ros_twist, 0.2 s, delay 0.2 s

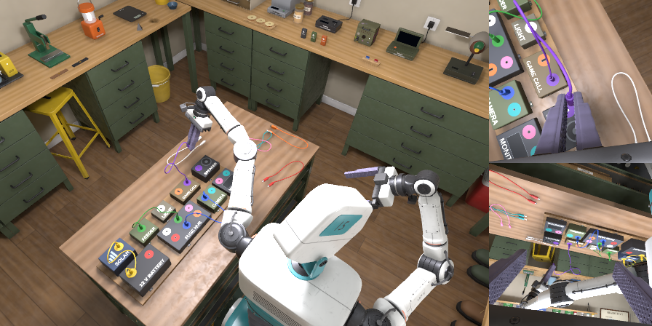R 382 20 381, -15 77 -61, -98 -19 0, 128. L 325 687 221, -37 12 -92, 28 96 1, 11. Base. Camera -359 -79 1325, 52 36 -77, 58 -81 1

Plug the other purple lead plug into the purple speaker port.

right_twist: {linear: {x: 0.000, y: 0.000, z: 0.000}, angular: {x: 0.00, y: 0.00, z: 0.00}}
right_gripper: {position: 0.128}
left_twist: {linear: {x: 0.028, y: -0.020, z: -0.119}, angular: {x: 0.26, y: 0.44, z: -0.47}}
left_gripper: {position: 0.000}
cmd_vel: {linear: {x: 0.000, y: 0.000}, angular: {z: 0.00}}
